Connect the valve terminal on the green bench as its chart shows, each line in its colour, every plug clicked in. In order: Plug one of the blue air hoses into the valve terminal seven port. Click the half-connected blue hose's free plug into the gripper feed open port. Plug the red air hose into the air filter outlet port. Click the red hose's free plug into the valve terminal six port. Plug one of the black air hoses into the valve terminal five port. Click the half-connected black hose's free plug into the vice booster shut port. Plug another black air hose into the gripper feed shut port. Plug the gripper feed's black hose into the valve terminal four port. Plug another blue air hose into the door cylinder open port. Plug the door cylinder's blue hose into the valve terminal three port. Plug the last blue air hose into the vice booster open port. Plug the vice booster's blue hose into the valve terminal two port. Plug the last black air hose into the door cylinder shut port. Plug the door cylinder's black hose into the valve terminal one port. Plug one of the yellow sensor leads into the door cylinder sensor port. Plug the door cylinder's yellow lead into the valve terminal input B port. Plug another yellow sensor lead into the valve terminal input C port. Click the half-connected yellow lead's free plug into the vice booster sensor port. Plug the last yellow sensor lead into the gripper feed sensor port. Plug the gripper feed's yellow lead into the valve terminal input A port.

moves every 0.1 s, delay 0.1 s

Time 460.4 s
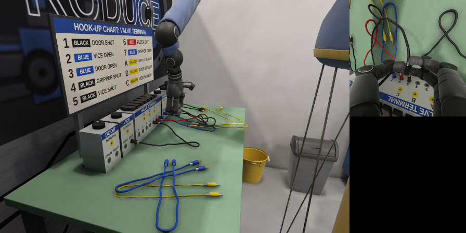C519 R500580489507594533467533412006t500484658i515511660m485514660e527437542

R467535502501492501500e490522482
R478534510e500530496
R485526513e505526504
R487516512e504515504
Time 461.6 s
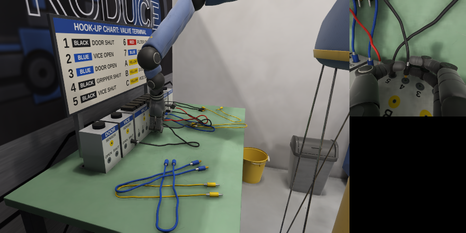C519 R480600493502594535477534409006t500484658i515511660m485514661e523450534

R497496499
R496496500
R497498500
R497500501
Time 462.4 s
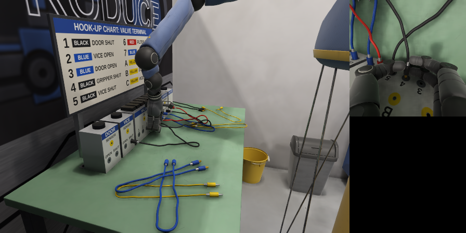C519 R477600494502594535477534409006t500484658i515512660m485514661e522450533

R496498500t500518489i500485491m500484491
R497499501t500520488i500483490m500482490
Rt500521486i500481489m500480489
hold
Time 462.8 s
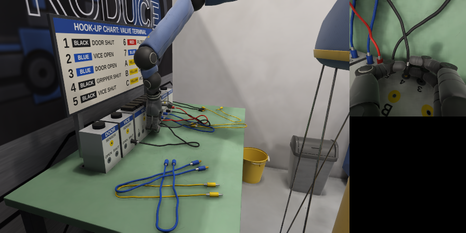C519 R476600494502594535477534409006t500484658i515512660m485514661e522451533

R499498500500500500500
hold
R497498501
R495499501
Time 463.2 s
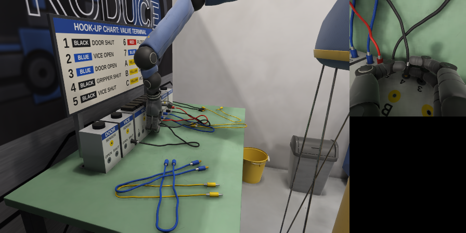C519 R476600494501594535478534409006t500484658i515511660m485514661e522450533

R493498502
R492498502
R491498503
R490499503
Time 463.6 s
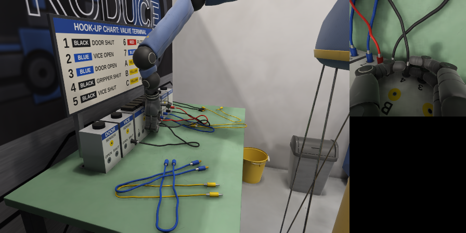C519 R475600495502594535478534409006t500484658i515511660m485514661e522451532

R493499502
hold
R495498501
R499498500
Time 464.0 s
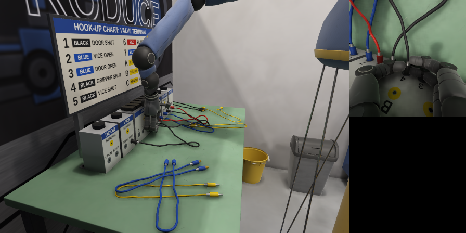C519 R474600495501594535478534409006t500484658i515511660m485514661e522451532

R501498500
hold
hold
Ri500482489
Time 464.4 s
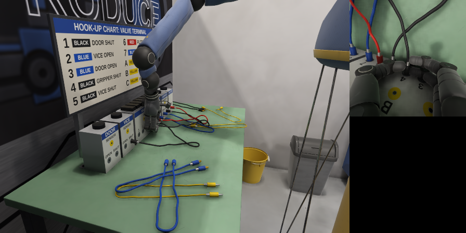C519 R474600495501594535478534409006t500484658i515511660m485514661e522451533

Rt500514491i500489492m500487492
Rt500501498i500502497m500500497
Rt500492501i500512499m500509499
Rt500490502i500513500m500510500
Rt500489502i500512501m500510500
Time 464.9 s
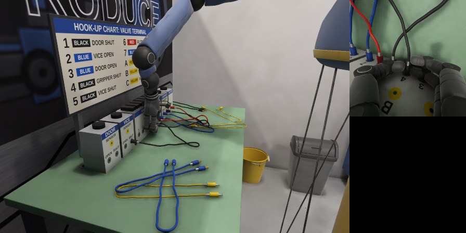C519 R474600495501594535478534409015t500480658i515517659m485518659e522451533

Rt500495500i500505501m500508500
Rt500498500i500501500m500506500
R501499499i500499500
Rt500501500m500501501
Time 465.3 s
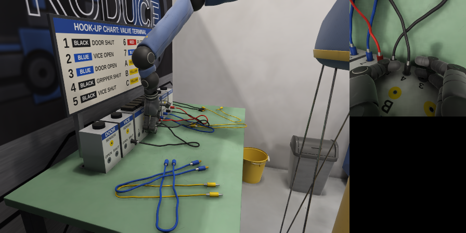C519 R474600495502594535477534409030t500473659i515525660m485527660e522451533

hold
Rt500501500m500499501
R502497498m500498500
R503489495m500497500
R505480489e498488499
R510471478499503500500m500498500
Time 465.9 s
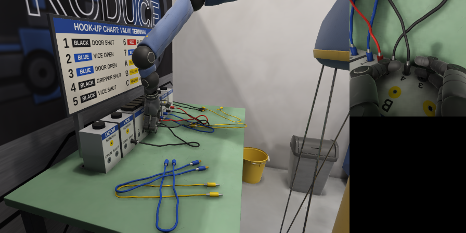C519 R474600495502594535477534409029t500474658i515525660m485527660e522450533

R515469466497507500500
R516478453494514501500
R516490441491520501500e495507490
R517497435489524502500e496514490
